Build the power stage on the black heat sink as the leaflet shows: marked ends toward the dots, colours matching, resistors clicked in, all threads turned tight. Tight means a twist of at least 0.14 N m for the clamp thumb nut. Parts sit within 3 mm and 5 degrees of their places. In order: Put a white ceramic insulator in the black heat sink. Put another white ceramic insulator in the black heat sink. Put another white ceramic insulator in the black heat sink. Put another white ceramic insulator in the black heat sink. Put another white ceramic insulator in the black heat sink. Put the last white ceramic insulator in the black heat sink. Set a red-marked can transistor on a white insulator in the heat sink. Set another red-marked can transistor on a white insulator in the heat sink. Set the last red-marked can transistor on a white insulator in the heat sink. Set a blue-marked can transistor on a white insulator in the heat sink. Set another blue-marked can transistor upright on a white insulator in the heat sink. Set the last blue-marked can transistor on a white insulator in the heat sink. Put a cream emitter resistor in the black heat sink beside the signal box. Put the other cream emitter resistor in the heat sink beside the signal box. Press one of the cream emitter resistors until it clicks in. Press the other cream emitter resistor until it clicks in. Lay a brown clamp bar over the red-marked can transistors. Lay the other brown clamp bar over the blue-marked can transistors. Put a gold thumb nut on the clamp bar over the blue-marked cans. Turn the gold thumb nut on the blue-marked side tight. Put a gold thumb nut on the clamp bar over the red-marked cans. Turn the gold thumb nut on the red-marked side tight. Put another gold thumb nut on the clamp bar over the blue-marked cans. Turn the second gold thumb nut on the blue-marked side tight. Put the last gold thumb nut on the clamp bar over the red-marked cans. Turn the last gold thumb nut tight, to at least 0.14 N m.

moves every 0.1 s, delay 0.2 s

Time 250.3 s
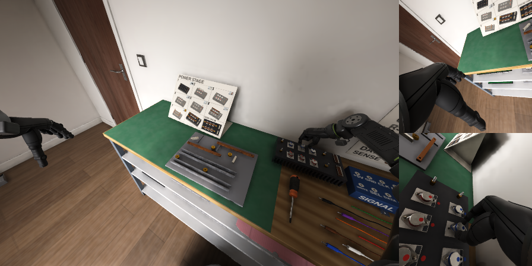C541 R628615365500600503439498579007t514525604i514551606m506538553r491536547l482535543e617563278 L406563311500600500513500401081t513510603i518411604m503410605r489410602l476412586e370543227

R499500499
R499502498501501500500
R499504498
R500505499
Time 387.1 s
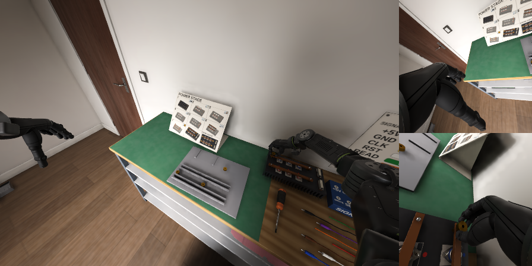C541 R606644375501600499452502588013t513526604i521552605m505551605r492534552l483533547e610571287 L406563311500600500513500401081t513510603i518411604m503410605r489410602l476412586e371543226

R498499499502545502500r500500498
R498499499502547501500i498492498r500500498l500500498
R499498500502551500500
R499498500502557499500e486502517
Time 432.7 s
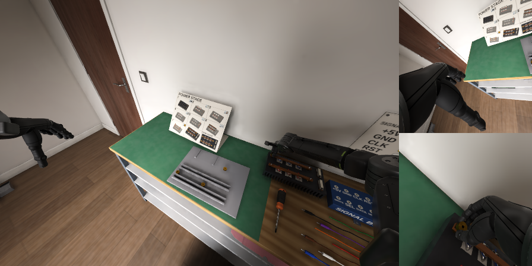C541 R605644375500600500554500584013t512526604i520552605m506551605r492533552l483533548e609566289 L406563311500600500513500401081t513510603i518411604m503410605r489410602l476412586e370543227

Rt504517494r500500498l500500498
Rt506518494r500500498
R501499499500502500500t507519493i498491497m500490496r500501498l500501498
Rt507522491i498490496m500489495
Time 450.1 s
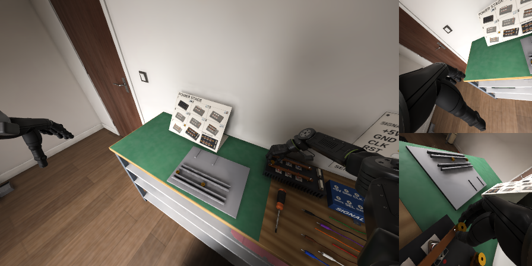C541 R596641359500600500403500524013t513524604i520550605m505549605r491536547l481535542e608569289 L406563311500600500513500401081t513510603i518411604m503410605r489410602l476412586e370543227

hold
R500502499e497499503
hold
hold
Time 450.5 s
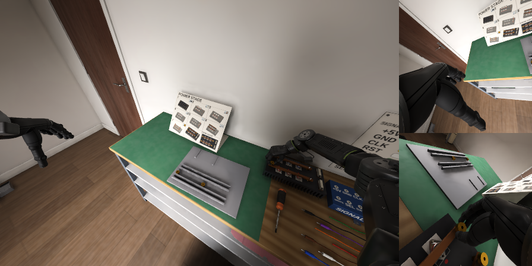C541 R596643359500600501403500524013t513524604i520550605m505549605r491536547l481535542e608570289 L406563311500600500513500401081t513510603i518411604m503410605r489410602l476412586e370543227

hold
Ri499495499m499491495
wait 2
R500500499500521500500
R500500499500542500500
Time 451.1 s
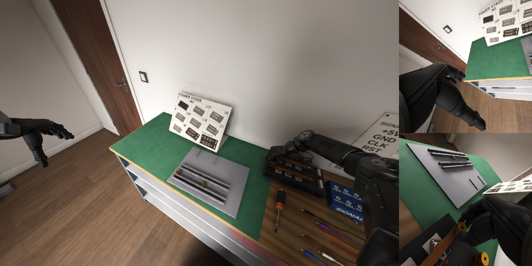C541 R596643359500600501403500524013t513524604i520550605m505548605r491536547l481535542e608569290 L406564311500600500513500401081t513510603i518411604m503410605r489410602l476412586e370543227

R501500498500557500500t500513496m500493497
R501500498501561500500e524475471
R500500498501554501500
R499500498502545501500
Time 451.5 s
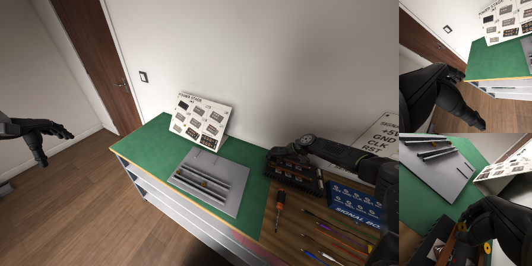C540 R597643359502600500423502564012t512524604i521550605m505548604r491536547l481535542e616564280 L406564311500600500513500401081t513510603i518411604m503410605r489410602l476412586e371543227

R499500498502537502500
R498500498501534501500e502492496
R499500497501536501500
R499500498501540500500
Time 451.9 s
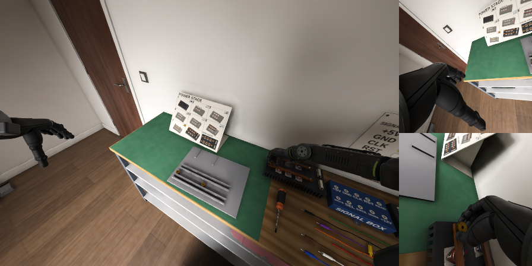C541 R597643359502600500466501594012t511524604i520550605m505548605r491536547l481535542e619557277 L406563311500600499513499401081t513510603i518411604m503410605r489410602l476412586e371543227

R500499499501546500500t505511497
R500499499501553499500
R500499499502559499500
R500499499502563499500e481508529
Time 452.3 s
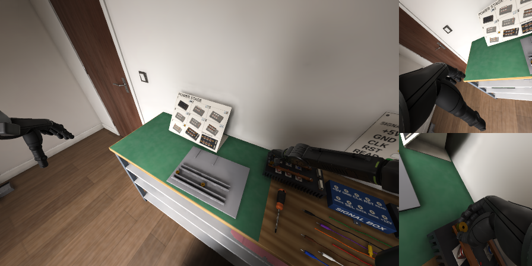C541 R596643359500600499513501599012t511525604i521551605m505550605r491536547l481535542e618560277 L406563311500600500513500401081t513510603i518411604m503410605r489410602l476412586e370543227

R499499499501564499500
R499499499500564499500
R498500499500564499500e464503542
R498501499499565499500e455492548
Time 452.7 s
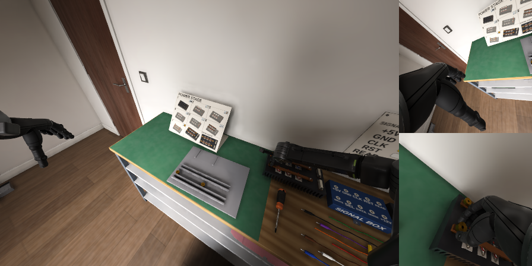C540 R597643359500600500575500566013t512525604i521551605m505549605r491536547l481535542e612563287 L406563311500600500513500401081t513510603i518411604m503410605r489410602l476412586e370543227

R499500498499565499500e448481550
R499499499499565499500e442479547
R500498500499559499500i498493497e443484539
R500497501500540499500
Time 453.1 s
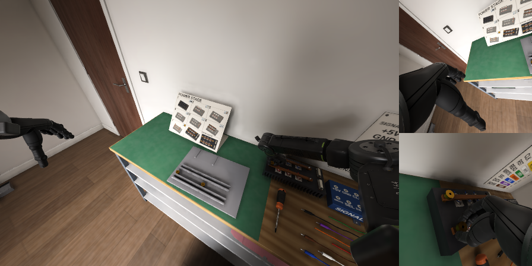C540 R597644358499600499600501498012t513525604i521551606m505548604r491536547l481535542e597558302 L406563311500600500513500401081t513510603i518411604m503410605r489410602l476412586e370543227

hold
hold
hold
hold
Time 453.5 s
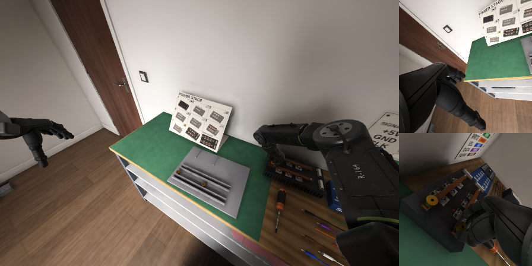C541 R597643358500600499590500456013t513525604i520551605m505549605r491536547l481535542e588556308 L406563311500600500513500401081t513510603i518411604m503410605r489410602l476412586e371543226

R499499500500499500500t502511497i499494498
R499499500500497500500t501505499i499497499m500497498
R500498500500488500500t500499500i500501500m500501500e502493500
R500498500500477500500
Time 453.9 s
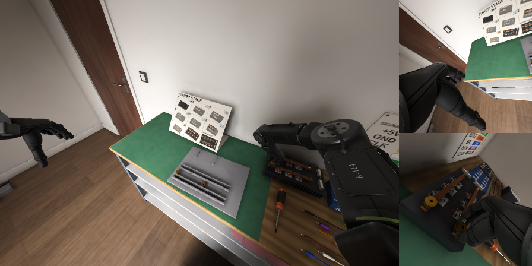C541 R597643358500600499590500456013t512525604i520551605m505549605r491536547l481535542e588556308 L406563311500600500513500401081t513510603i518411604m503410605r489410602l476412586e371543227

R500499500499461500500t500498500i500501500m500501500
R500500499499446500500t500498500i500502500m500502500e535492478
R499500499499437500500t500496500i500504500m500503500e549503466
R499500499500433501500i500503500e555514454 Le500501501
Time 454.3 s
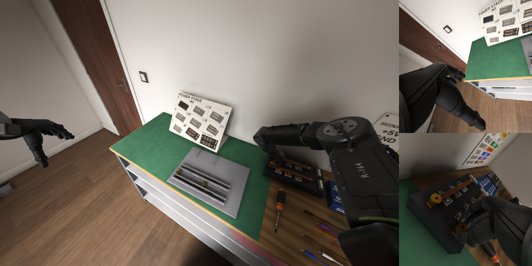C541 R597644359500600499599500485017t512523604i520553605m504551605r491536547l481535542e593552305 L406564311500600500513500401081t513510603i518411604m503410605r489410602l476412586e371544226

R499499499501432501500t500498500e554520448 Le500500502
R501498499502432500500t500501500
R501497499502432500500e537511452
R500498499501432500500m500499499
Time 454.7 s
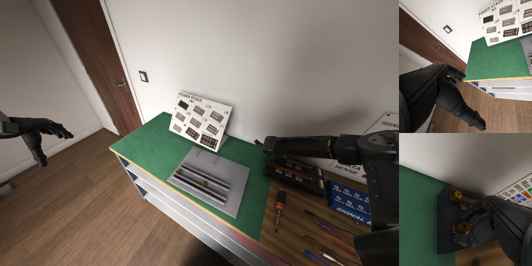C541 R596644358500600498581501558023t512520604i520556605m504554605r491536547l481535542e610557289 L406563311500600500513500401081t513510603i518411604m503410605r489410602l476412586e370544227

R501499498501437500500i500501500m500503500r500500502l500499503
R501499498501443500500r500500503
R501499499501453501500i500501500m501504500
R502498501502470501500m500501500
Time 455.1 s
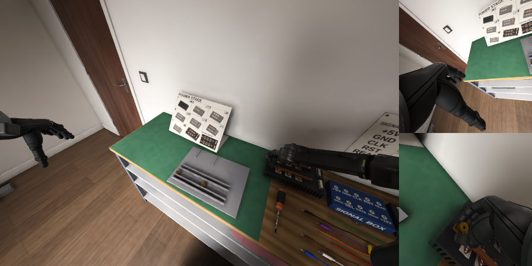C540 R596644358501600499518501598023t512521604i520556605m504556605r491536548l481535544e618558278 L406564311500600500513500401081t513510603i518411604m503410605r489410602l476412586e370544227

Ri500501500r500498503l501499502
Rl501499502
Rm501500500r500500503l500500502
R500499499500500500500r500500502l500500501
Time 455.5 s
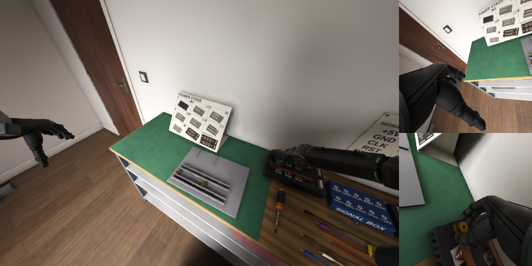C541 R596643359501600500484500599024t512521604i520557605m505558605r491534551l482534546e618556278 L406564311500600500513500401081t513510603i518411604m503410605r489410602l476412586e370544227

Rl500500501
Rr500500502l500500501
hold
Rr500500501l501500501
hold
R499499498
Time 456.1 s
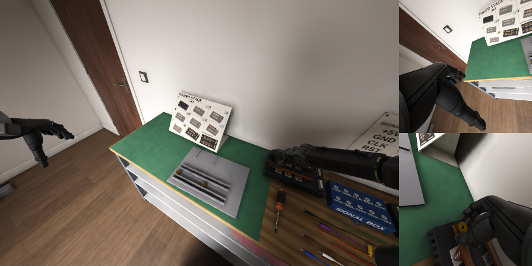C541 R596643359501600500484500599024t512521604i520558605m506558605r491534555l482534549e618556278 L406564311500600500513500401081t513510603i518411604m503410605r489410602l476412586e370544227

hold
Rl500499501
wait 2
Rt500503500i500496500m500496500
Rt500504500i500495500m500495500
Rm500495500
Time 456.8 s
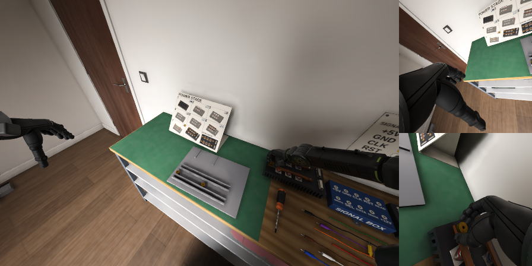C541 R596643359501600500484500599023t512522604i520557605m506557605r491534555l482533550e618556278 L406564311500600500513500401081t513510603i518411604m503410605r489410602l476412586e370544227

Rt500504500i499495500m500495500
Rt500498500i500495500
Ri500495500m500500499
R500500499t501504499i500499499m499497498
Rt501510498i499497498m499495498r500500498l500501499
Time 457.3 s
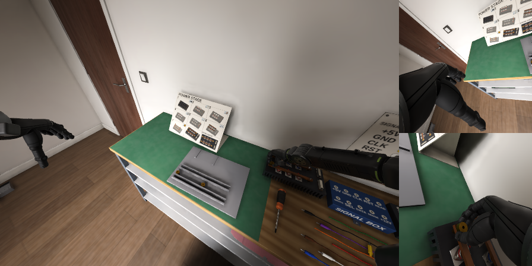C541 R596643359501600500484500599017t512522604i521550606m506553605r491534555l482533550e618556277 L406564311500600500513500401081t513510603i518411604m503410605r489410602l476412586e370544227

Rt501512497i498496498m499494498l501500498
Rt501509498r500500498
R499500499500505500500t500508498m500495498r500500498l501500498
R499500499499520500500r500500498l501500498
R500500499500536500500i500496499r500500498
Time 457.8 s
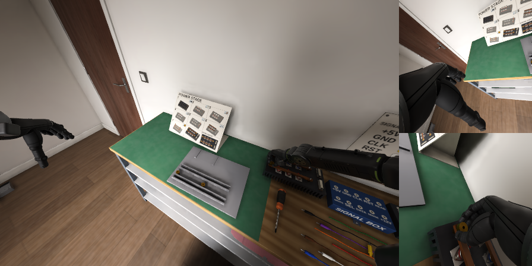C541 R596643359501600500485500599014t513525604i519551605m505552605r491534553l482533548e618556278 L406564311500600500513500401081t513510603i518411604m503410605r489410602l476412586e370544227

R501499499501549499500t501509498m500494498r500500498l500500498
R501499500502558499500t502510497i500495498m500492497r500500498l500500498
R501499500502563499500t502511497i499494498m500491497r500500498
R500499500501565499500t501511497r500501498l500501498e476508533
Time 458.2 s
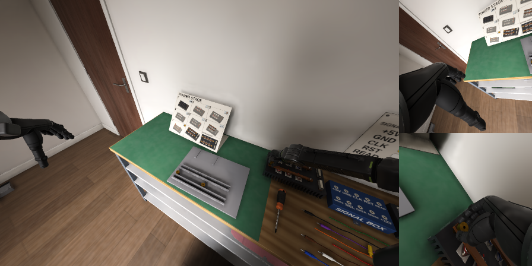C541 R596644359501600499533501594013t512526604i520550605m505552605r492534550l482533545e617559279 L406564311500600500513500401081t513510603i518411604m503410605r489410602l476412586e370544227

R500499499501565499500r500501498e469506540
R500499499500565499500i499496499e464502542
R499499498500565499500r500501499l500501499e458496544
R499499498499565499500e450488546
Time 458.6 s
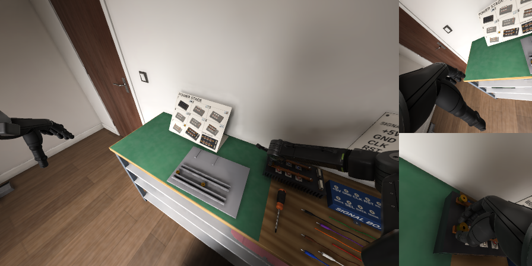C541 R596643359500600500589500546013t512525604i520550605m506552605r492535548l482534544e609561291 L406563311500600500513500401081t513510603i518411604m503410605r489410602l476412586e370544227

R499499498499565499500e443486546
R499499498499565499500e437487542
R499497500500551499500e448493530
R498497501501530499500
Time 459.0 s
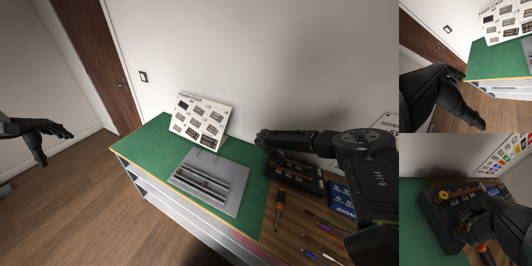C541 R597644358499600498596500473013t513525604i520551605m506552605r492535548l482535543e592557305 L406563311500600500513500401081t513510603i518411604m503410605r489410602l476412586e371544227

hold
hold
R499498499
Rt500510497i499494498m499490495r500501499
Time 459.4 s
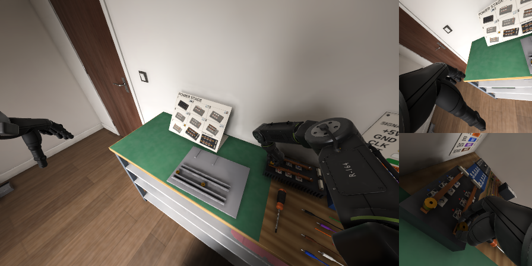C541 R596643359500600499586499449013t512526604i520551605m506552606r492535548l482535543e584556310 L406563311500600500513500401081t513510603i518411604m503410605r489410602l476412586e370544227

Rt500507498i499496499m499494497
R499498499500499500500t500502500i500499500m500498500r500499500
R499498499500495500500t500499500i500501500m500501500r500499501
R499498499500486500500t500498500i500501500m501501500
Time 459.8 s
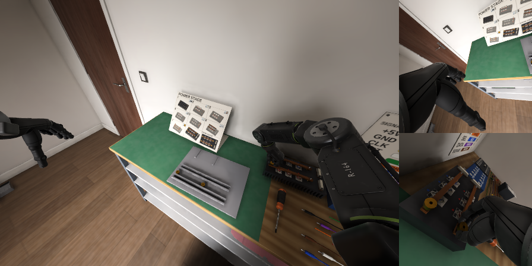C541 R596643359500600499586499449014t512526604i520551606m505553606r492536547l482535543e584556309 L406563311500600500513500401081t513510603i518411604m503410605r489410602l476412586e370544226

R499499499500473501500t500498500i500502500m500502500
R500499498500456501500t500497500i500502500m500502500e529488485
R500500498500442501500t500497500i500503499m500503499e545494473
R500500498500434501500t500498500e555505462 Le500499501
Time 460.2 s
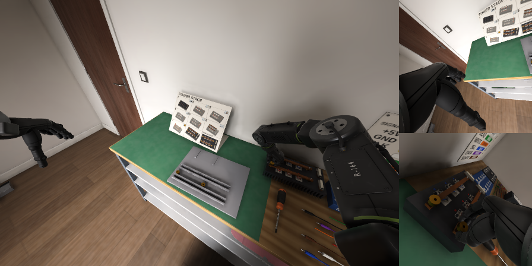C541 R597643359500600498597499474019t512523604i521554606m506556606r492535548l482535543e589553307 L406563311500600500513500401081t513510603i518411604m503410605r489410602l476412586e371544226

R499499499501431501500i500503500m500502499r500499503l500500502e556515453
R499499499501430500500i499502500l500499503e554519447
R501497499502430500500t500499500l500498505
R502498499502429500500r500500502e538508451
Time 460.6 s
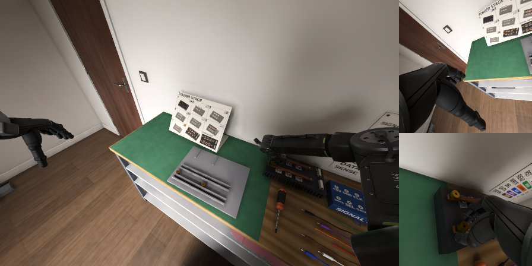C541 R596644359500600498587501550024t512522604i520557605m506558605r492534550l482534545e607556293 L406563311500600500513500401081t513510603i518411604m503410605r489410602l476412586e370544227

R501498498501431500500l500500502
R501499497501437500500r500500502l501500501
R501499498501443501500l501500501
R502499499501455501500r500500502
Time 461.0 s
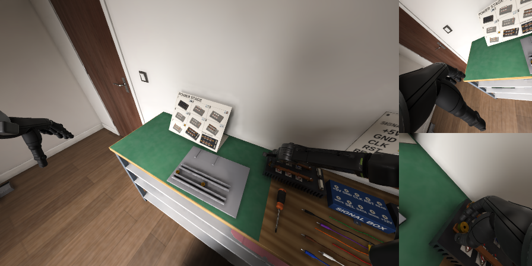C541 R596643359501600498524501597025t512521604i520558605m506558605r492534552l482533548e617557280 L406563311500600500513500401081t513510603i518411604m503410605r489410602l476412586e370543227

R502498501502472501500l500500502
Rr500500502
Rl500500501
hold
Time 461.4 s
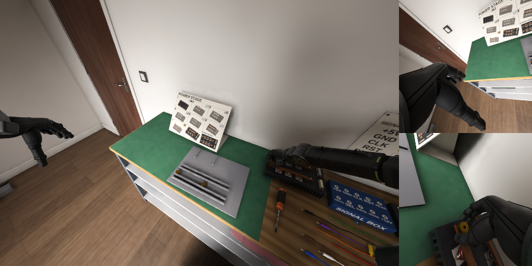C541 R596643359501600500484500599025t512521604i520558605m506558605r492534554l482533550e618555278 L406563311500600500513500401081t513510603i518411604m503410605r489410602l476412586e370543227

hold
Rt501502500i500499500m500498500
Rt501504500i500496500m500495500
hold
Rt500504500i500496500m500495500
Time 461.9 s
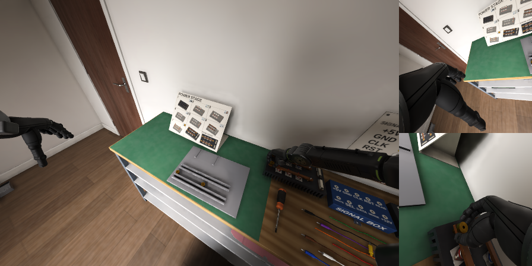C541 R596643359501600500484500599022t513522604i520556605m506557605r492534555l482533550e618555278 L406563311500600500513500401081t513510603i518411604m503410605r489410602l476412586e370543227

Rt500503500i500496500m500495500
Rt500498500i500496500m499500500
Rt500498500i500496500
Rt500502500i500499500m500497499
Rt500508498i500498499m500494498r500500499l500500499
Rt501509498i499498499r500500497l501500498
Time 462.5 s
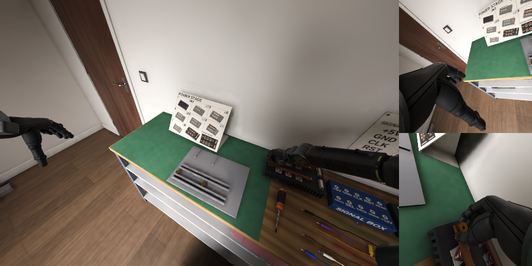C541 R596643359501600500484500599016t513524605i520551606m505553606r492534555l482533550e618555278 L406563311500600500513500401081t513510603i518411604m503410605r489410602l476412586e370543227

R500499498500502500500t501509498i499497499m500494498
R499500498500515500500i499496499l501500498
R500500499500531500500t500509498r500500498l500500498
R500499499500546500500m499492497r500500498l500500498
R501499500501556499500t502510497i499495498r500500498l500500498
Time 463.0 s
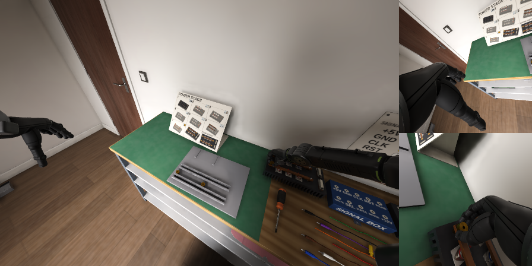C541 R596643358501600499493501600014t512526604i520551605m506553606r492534552l483533548e618556277 L406563311500600500513500401081t513510603i518411604m503410605r489410602l476412586e370543227

R501499500501562499500t502511497i499494498m499490496r500500498l500500498
R500499500502564499500m500491496r500500498
R500499500501565499500t501512496r500500498l500501498e471507538
R500499499500565499500m500492497r499501498e465504542
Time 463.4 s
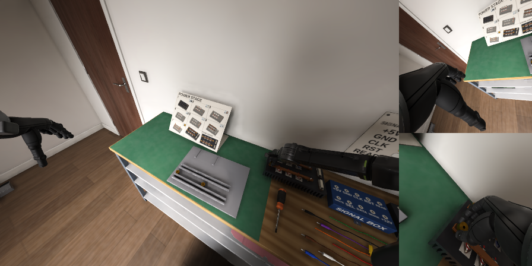C541 R596643359500600499553501585013t513526604i520551605m505552606r492534550l482533545e615560283 L406563311500600500513500401081t513510603i518411604m503410605r489410602l476412586e371543227

R499499499500566499500e459497544
R499499498499565499500e452492547
R499499498499565499500e445487547
R500498498499565498500e438487545
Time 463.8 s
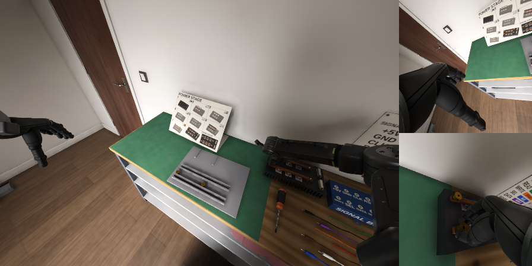C541 R597643359499600499597501525013t513526604i520550605m505552605r491535548l482534544e603560297 L406563311500600500513500401081t513510603i518411604m503410605r489410602l476412586e370544227

R499497500500556498500r500501499l500501499e443492535
R499496501501536499500
hold
R500497500501506500500
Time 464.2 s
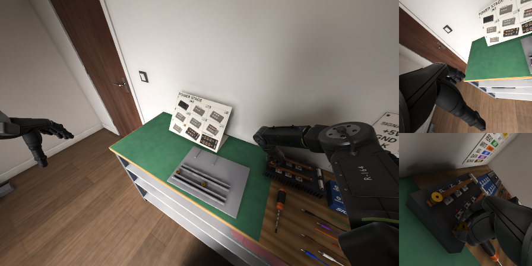C541 R597644358500600498590499457013t514526604i520551605m505552605r491535547l482535543e586556308 L406563311500600500513499401081t513510603i518411604m503410605r489410602l476412586e371544226

hold
hold
R499498499500499500500t501509498i499495499m500493497
R499498499500496500500t500503499i500498499m500497499
